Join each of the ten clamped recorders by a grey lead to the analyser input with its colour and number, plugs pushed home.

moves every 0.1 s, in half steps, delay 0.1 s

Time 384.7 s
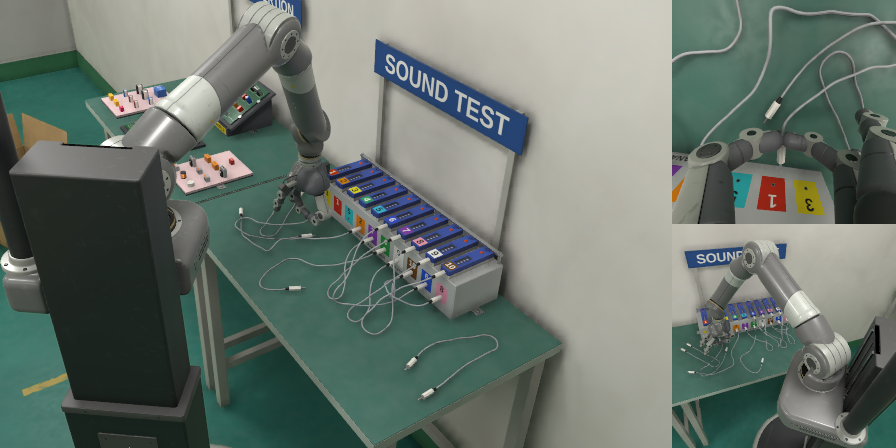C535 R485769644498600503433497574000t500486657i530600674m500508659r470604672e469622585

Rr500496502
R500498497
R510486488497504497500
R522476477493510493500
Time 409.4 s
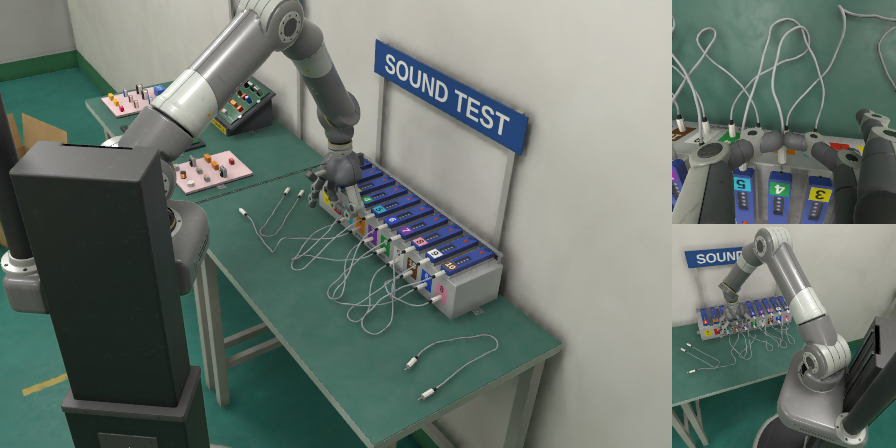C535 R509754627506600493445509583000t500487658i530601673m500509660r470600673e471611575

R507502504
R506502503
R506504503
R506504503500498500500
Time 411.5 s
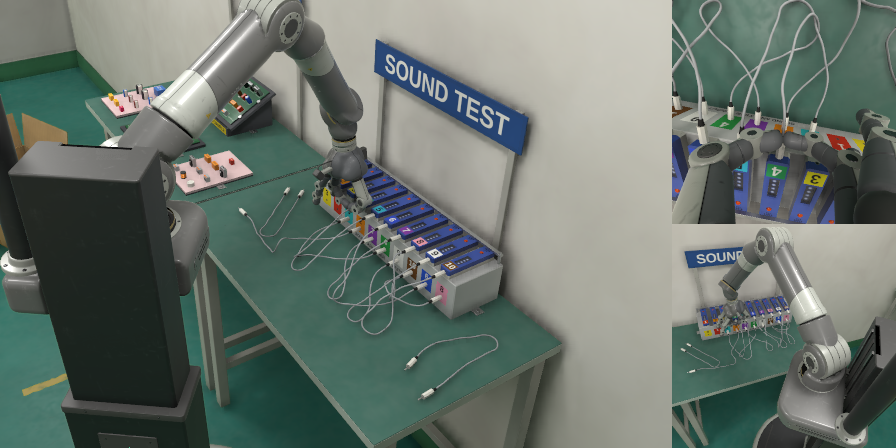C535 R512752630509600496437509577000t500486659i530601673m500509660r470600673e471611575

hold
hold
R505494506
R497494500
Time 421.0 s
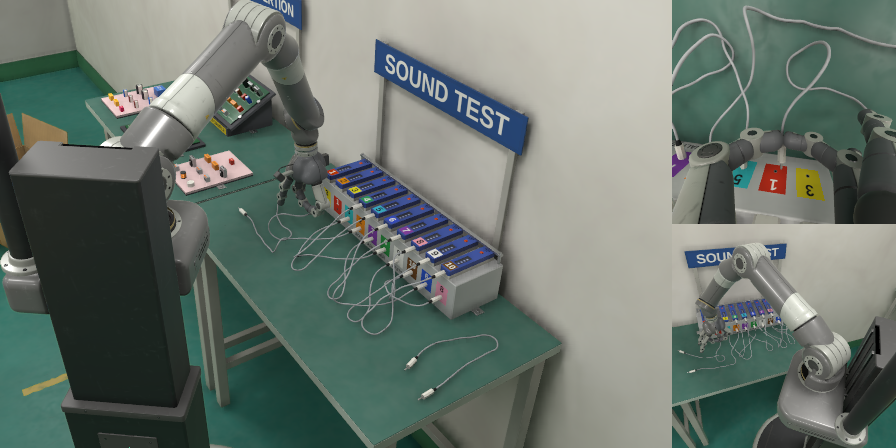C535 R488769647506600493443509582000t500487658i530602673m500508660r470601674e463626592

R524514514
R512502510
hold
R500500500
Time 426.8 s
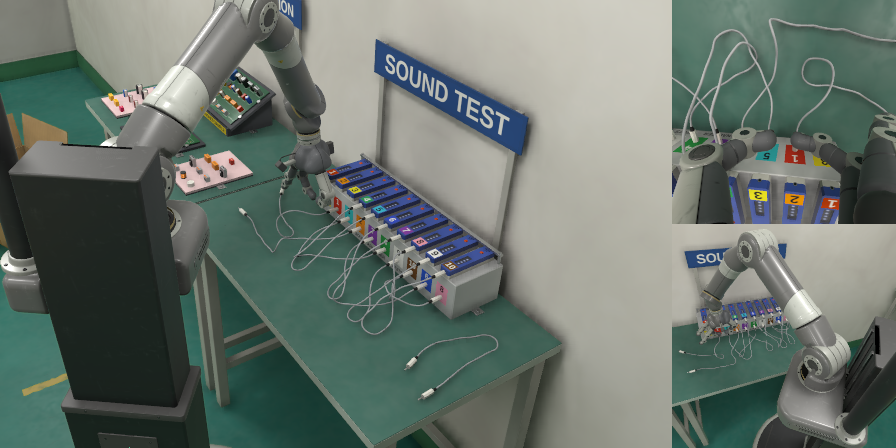C535 R492749637509600497455507589016t500479658i530619662m500518660r470625657e458603580

R531462392501568504500
R535472388501570504500
R542478387500572503500
R546486388501574501500
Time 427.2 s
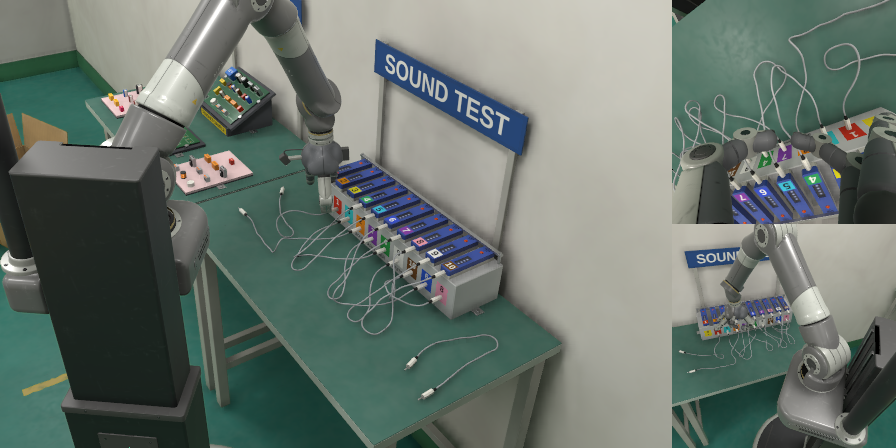C535 R498741613505600495506505600016t500479658i530619662m500518660r470625657e459593567

R551494390501574501500
R555498392501572501500
R555502392503574500500
R552506391504574499500
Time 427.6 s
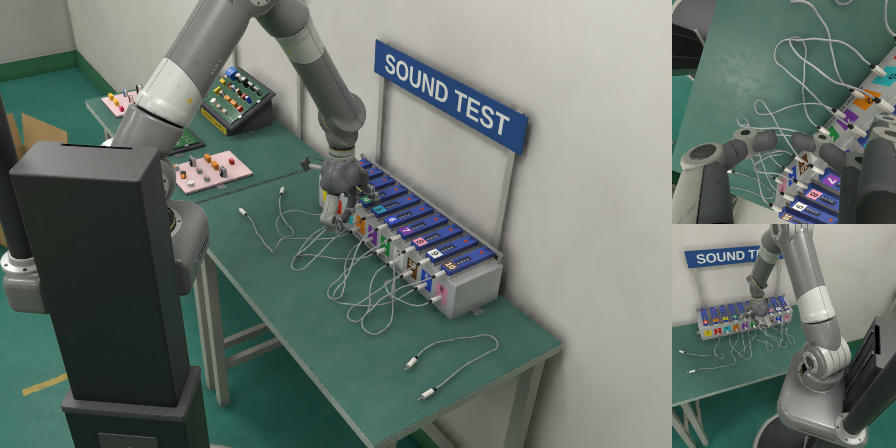C535 R510740589501600495559503581016t500479658i530619662m500518660r470625657e463590558

R553506393504574499500e533498456
R555508392501574499500e533502459
R555510392501572499500e531506466
R555512394503572497500e531510469
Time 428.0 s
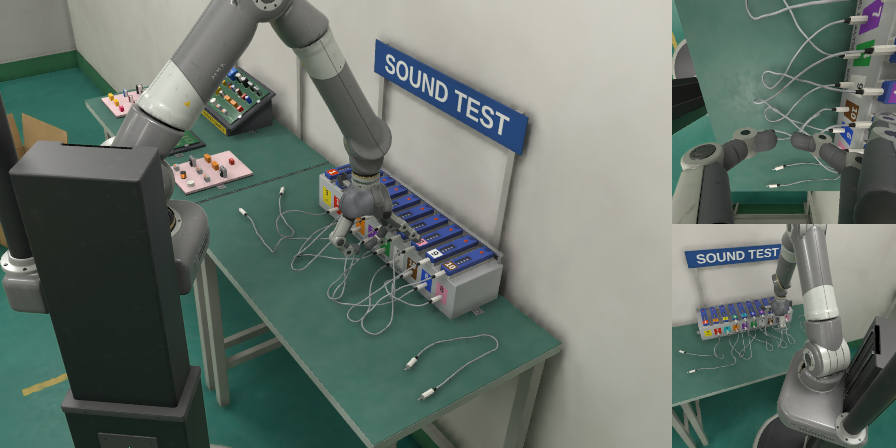C535 R521742564500600498594501535016t500479658i530619662m500518660r470625657e470590549

R560512397502574496500e535516470
R567514402500574497500
R571514406500572497500
R571516409499570496500
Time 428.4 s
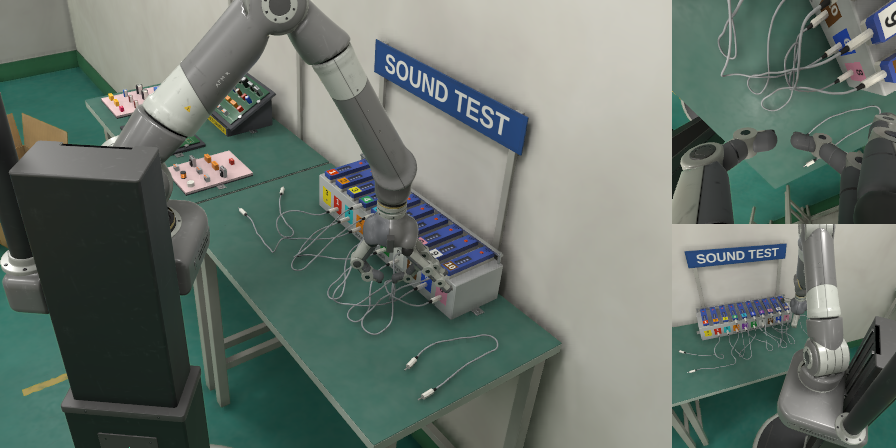C535 R535744542501600499598499478016t500479658i530619662m500518660r470625657e479595543

R562526420499562496500
R549546441500548497500
R531562463500530497500
R512572486
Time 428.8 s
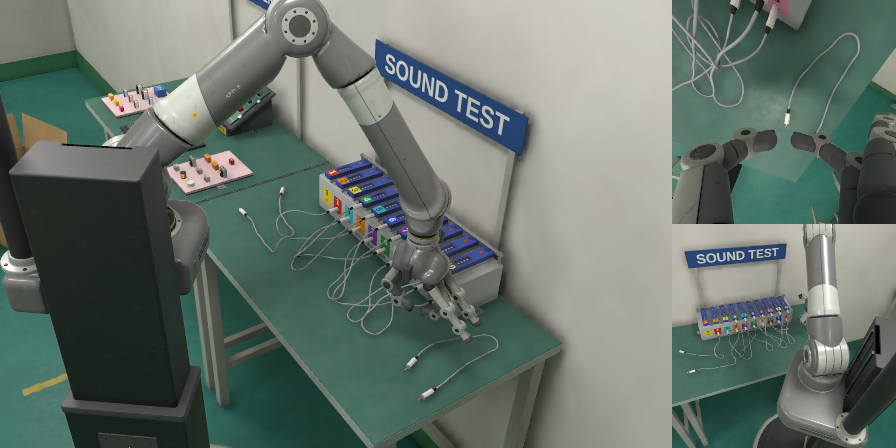C535 R547752526501600498579498439016t500480658i530619662m500518660r470625657e489606540

R500566500
R497548503
R500528500500500497500
hold
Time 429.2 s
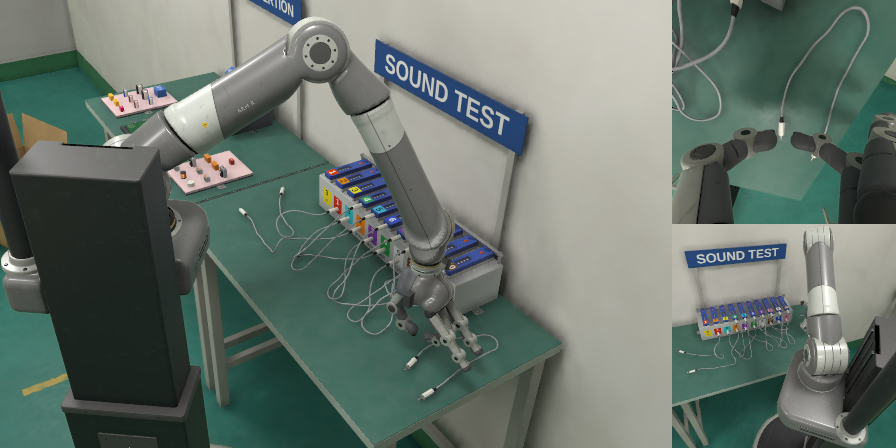C535 R548765525502600498578497438016t500480658i530619662m500518660r470625657e494614540

hold
hold
R500500503
hold
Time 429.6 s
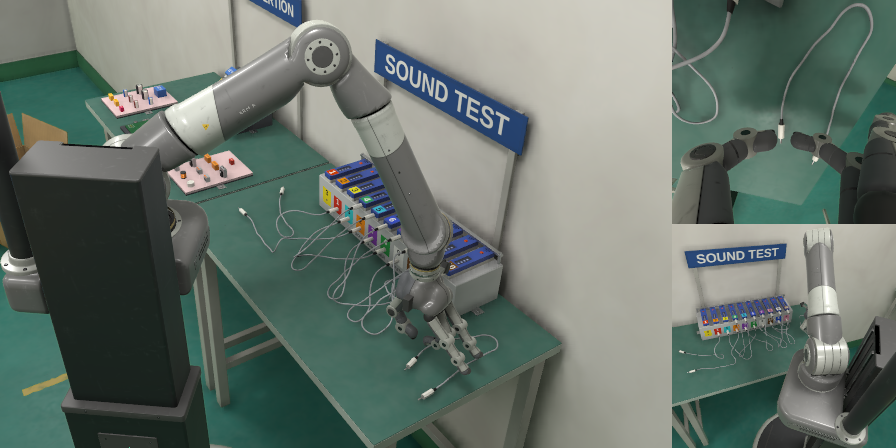C535 R548766525503600498578496437016t500480658i530619662m500518660r470625657e494613540

hold
R499520499
R499542499
R499552499
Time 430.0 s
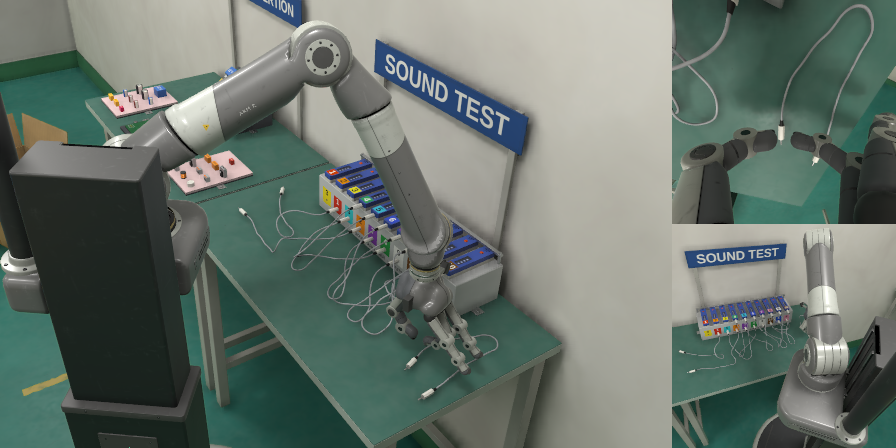C535 R548769525503600498578497437016t500480658i530619662m500518660r470625657e496617539

R499548499
R497538500
R499526501
R500512500
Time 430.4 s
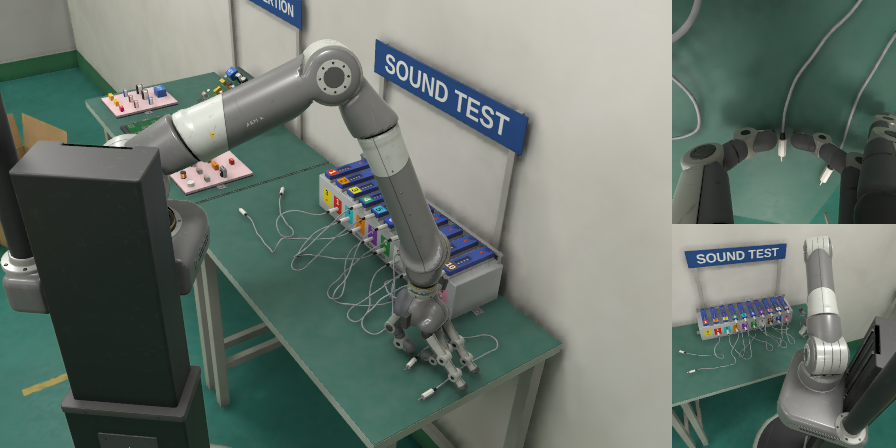C535 R548778525503600498578497437016t500480658i530619662m500518660r470625657e499623539

hold
hold
Rt500504500m500496500
Rt500505500m500495500
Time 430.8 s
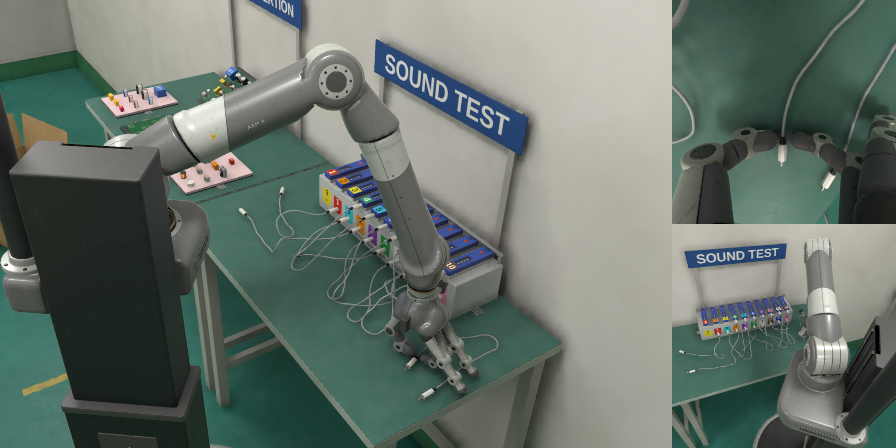C535 R548779525503600498578496437016t500480658i530619662m500518660r470625657e499624539

Rm500495500
Rt500504500m500495500
Rt500504500m500495500
Rt500504500m500495500
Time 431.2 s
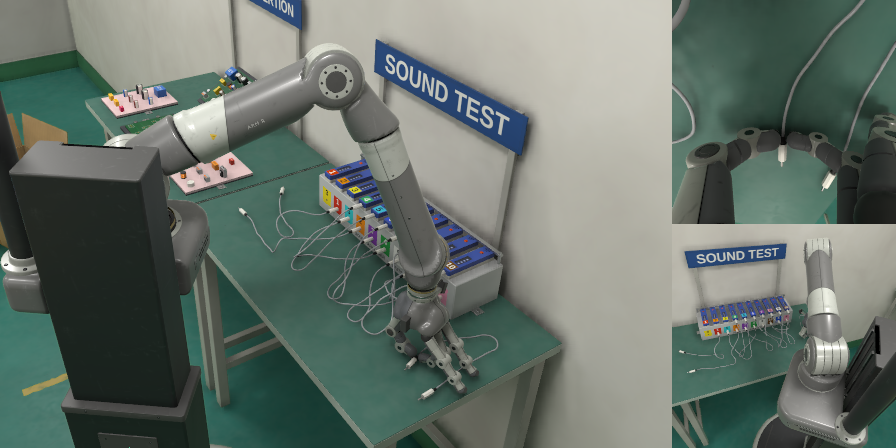C535 R548779525503600498578496437005t500484658i530619662m500513660r470625657e499624539

Rt500504500m500495500
Rt500504500
Rt500500499m500498499r500499501
Rt500502497i500503498m500495496r500495504
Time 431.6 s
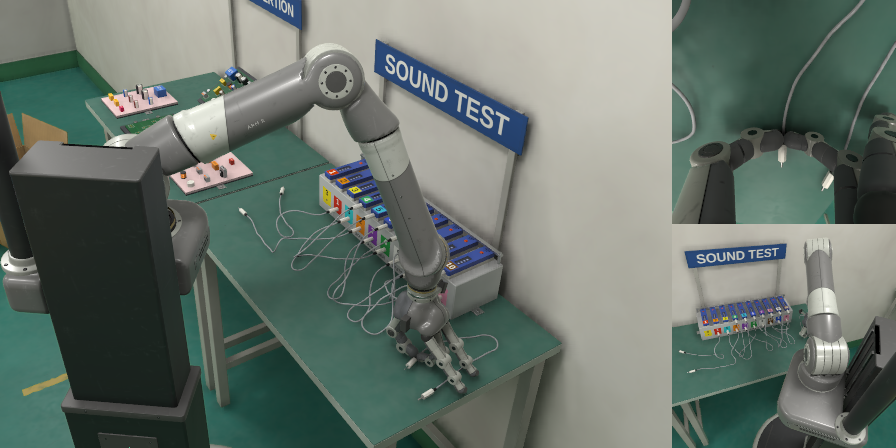C535 R548779525503600498578496437000t500488659i530619662m500509661r470625657e499623539

Ri500499501r500493506
R500496500t500503498i500496503m500495497r500493506
R500490500r500492506
R500484500i500495504r500492506
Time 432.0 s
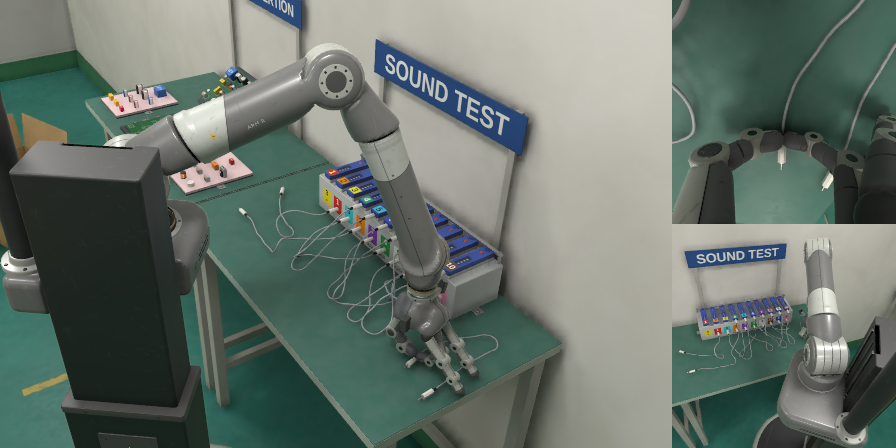C535 R548779525503600498578496437000t500487658i530617664m500509660r470618662e499623539

R499478499i500495503r500492506
R499472499i500495503r500492505
R500466500i500497502
R501470501i500494503
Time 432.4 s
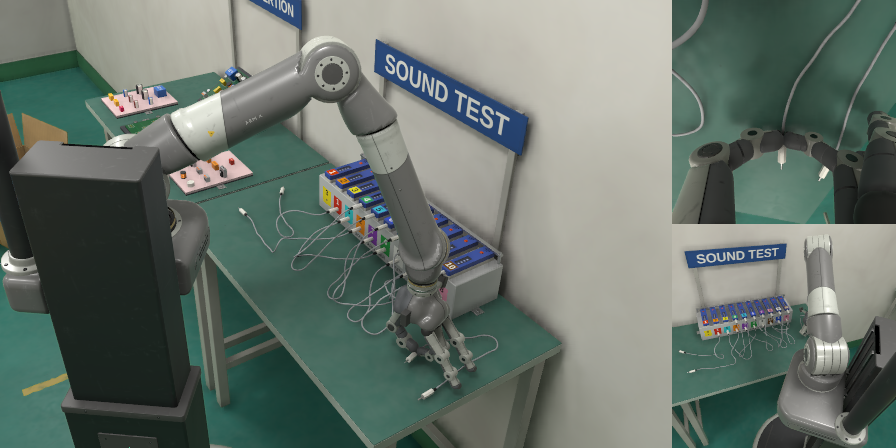C535 R548773525503600498578496437000t500487658i530610668m500509660r470608669e497618539

R499478501i500494504r500495502
Rr500494503
R500496500i500494503
Ri500497502
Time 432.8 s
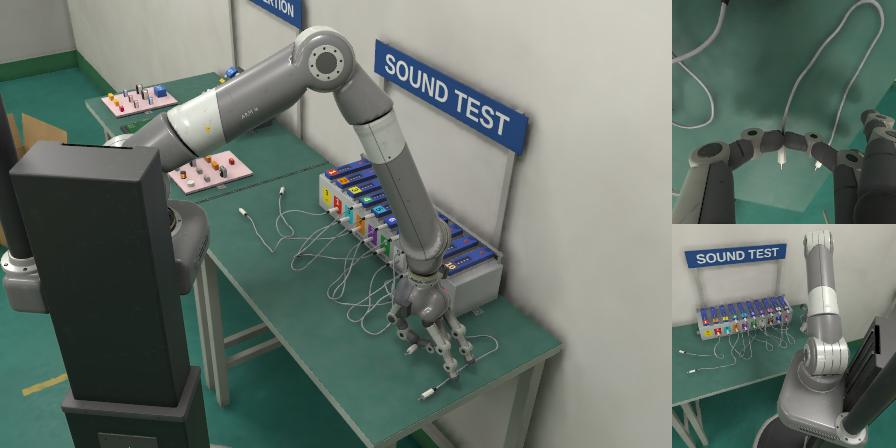C535 R547769525503600498578496437000t500487658i530605671m500509660r470602672e495616539

hold
R500496500i500498501
R500476500i500499500
R500452500
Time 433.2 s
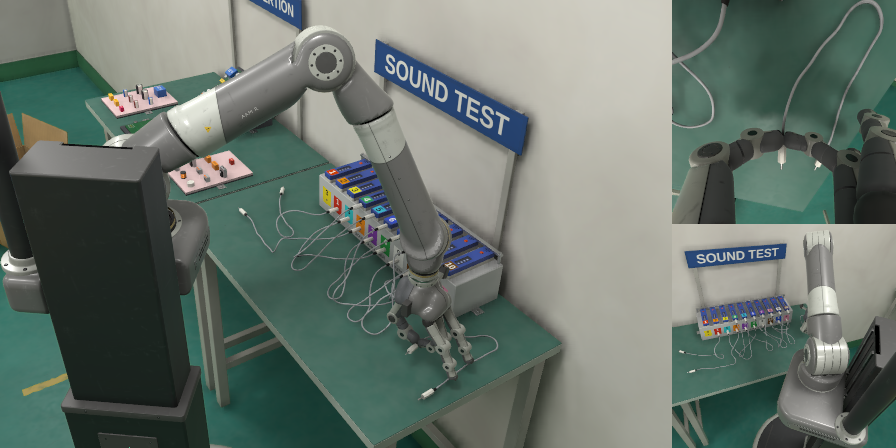C535 R548768525503600498578496437000t500487658i530601674m500509660r470601673e494614540

R500430500i500499500
R494420500500496500500
R480430496497480500500
R465450494497460500500
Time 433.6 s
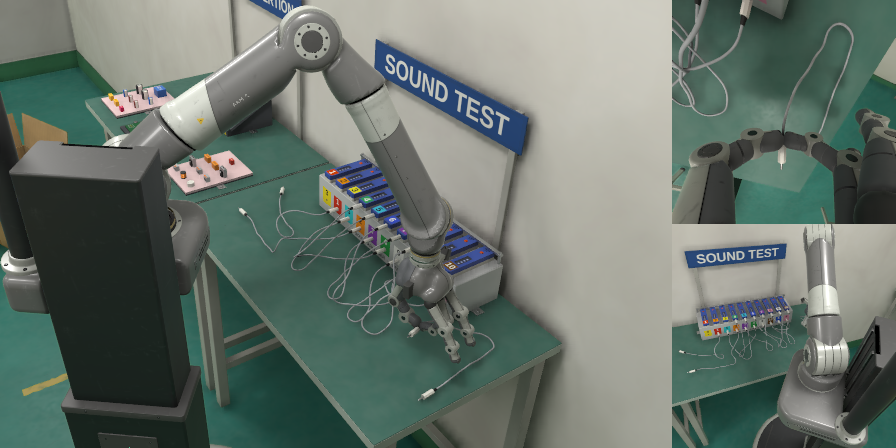C535 R547753525504600498580496440000t500487658i530600674m500509660r470601673e486603540

R449474493499440499500
R437490488499426496500
R431496488499422496500
R432496489499422496500
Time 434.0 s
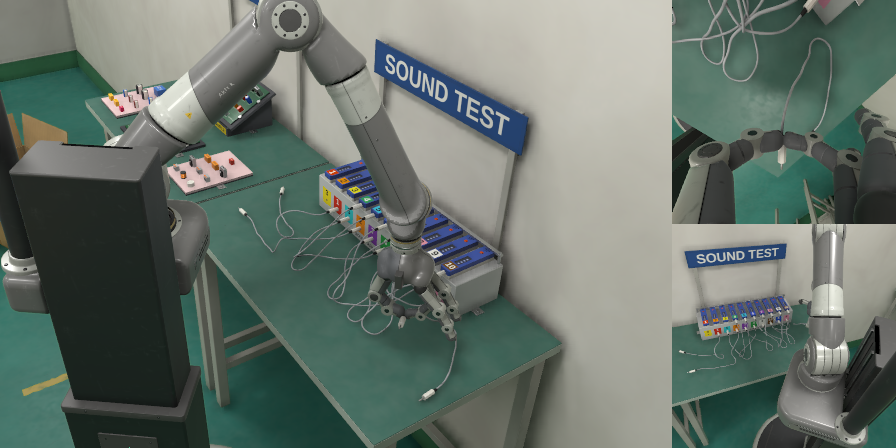C535 R535748523508600499599492485000t500487658i530600674m500509660r470601673e480592529

R435496489502424496500
R434498488502424496500
R434506488502422496500
R437518491503426497500
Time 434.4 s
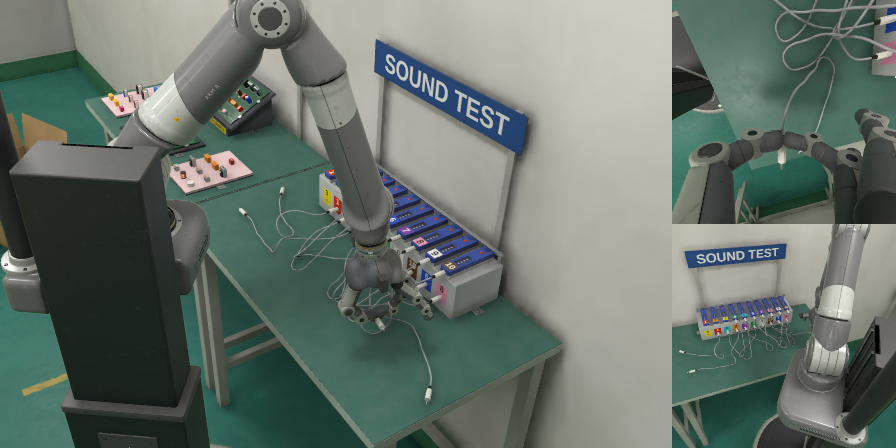C535 R520747521511599504590488543000t500487658i530600674m500509660r470601673e475587514

R451544494504442499500
R465560500503458500500
R470520517500464500500
R465472538500462500500
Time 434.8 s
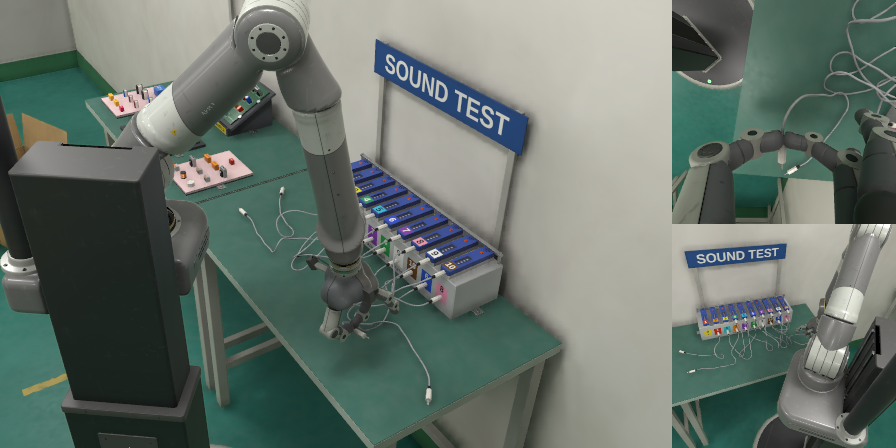C535 R510756521509599511564486576000t500487658i530600674m500509660r470600673e479591505

R450476560500448500500
R439508576500434500500
R440526583500428500500
R439526584500426500500
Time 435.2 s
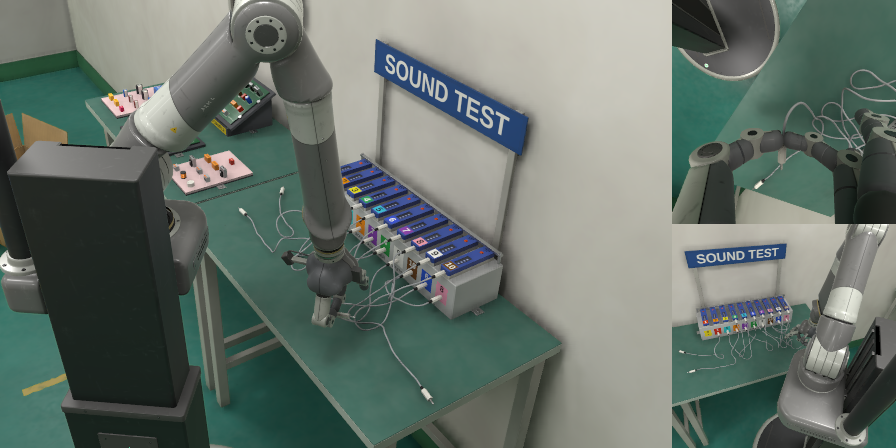C535 R499754535504599513525486596000t500487658i530600674m500509660r470600673e478590513

R433524584501426501500
R433524584501430501500
R438522586500438500500
R439516590500448500500
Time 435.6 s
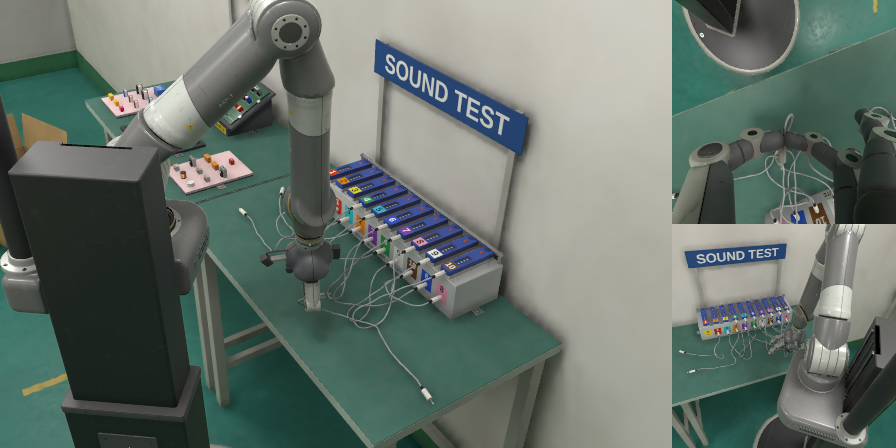C535 R485760554496599514471486595000t500487658i530600674m500509660r470600673e481594531

R439510590500464500500
R442504590500476500500
R444500593500482500500
R443500594501486501500
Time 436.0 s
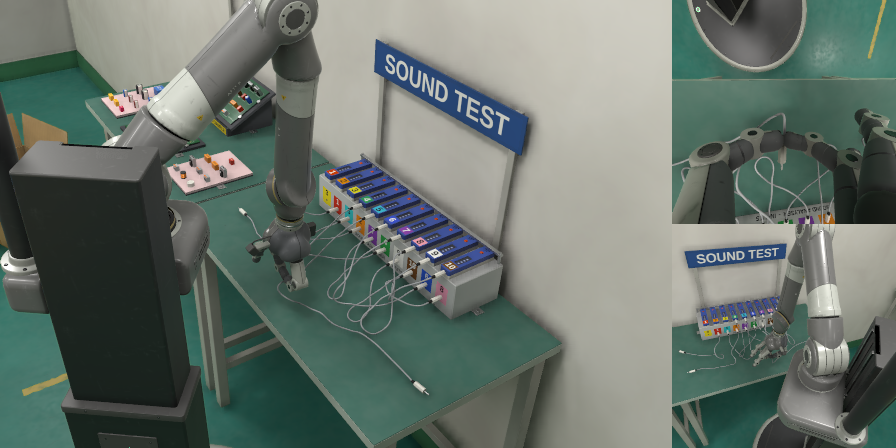C535 R472762574493599512447487584000t500487658i530600674m500509660r470600673e474596552

R441500593501488501500
R444500593500488500500
R443500594500486500500t500503499m500494497
R444498596500486500500
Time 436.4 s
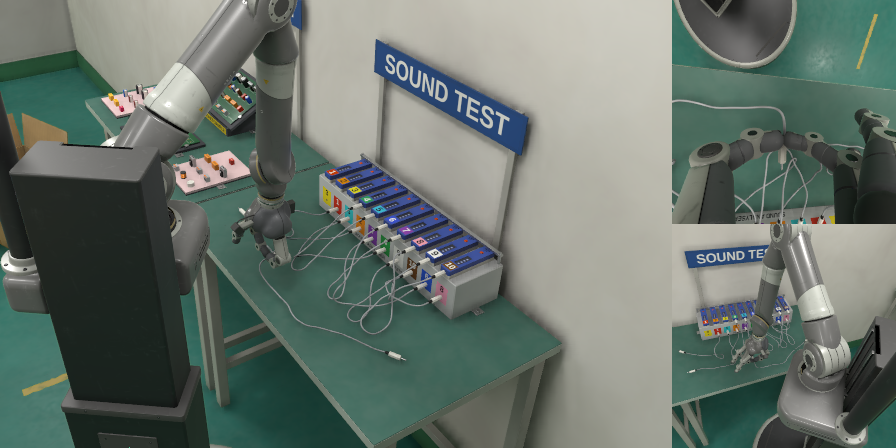C535 R459762595492599510439487578000t500487658i530600674m500509660r470600673e464597568

R456496596499492499500
R471494601496498496500
R503492601492504491500
R535490599490508490500
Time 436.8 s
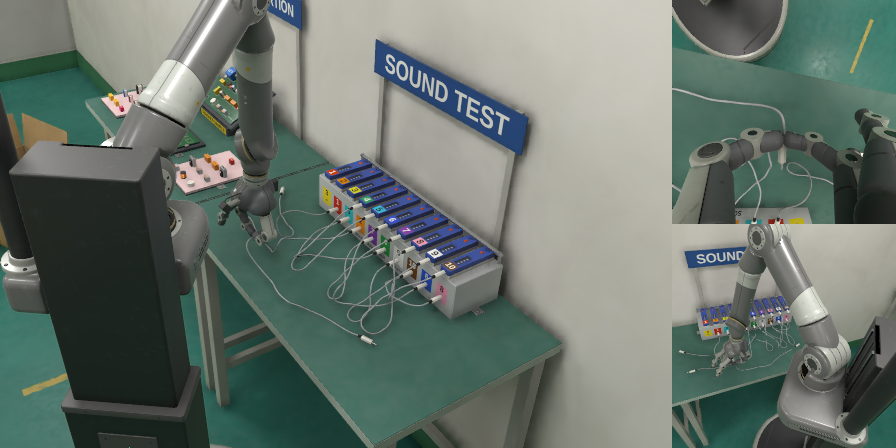C535 R452761617494600507435491575000t500487658i530600674m500508660r470600673e452600580

R550492595490510490500
R557498594492510491500
R560506591492508491500
R563514589493506493500
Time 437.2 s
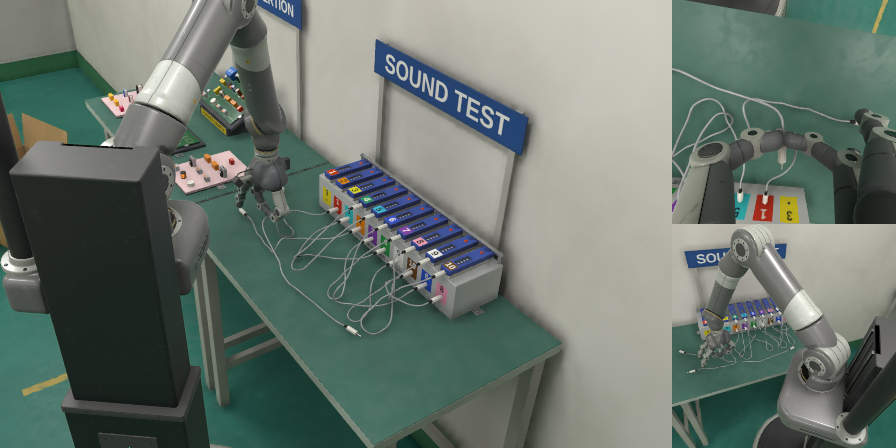C535 R463760638501600499440501580000t500487658i530600674m500508660r470600673e449609590

R565524582493506493500
R562532576495506494500
R556542560
R548546543500502497500
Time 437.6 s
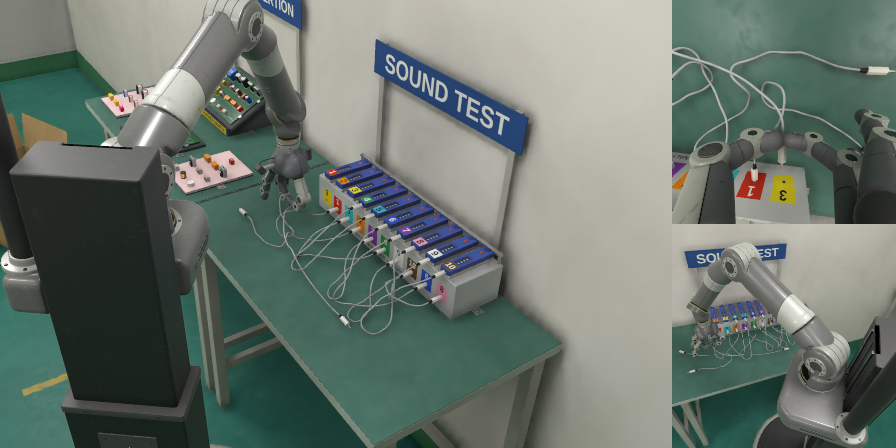C535 R477766656505600493444508582000t500487658i530600674m500508660r470600673e452626598

R539532527
R528516521
R515504510
hold
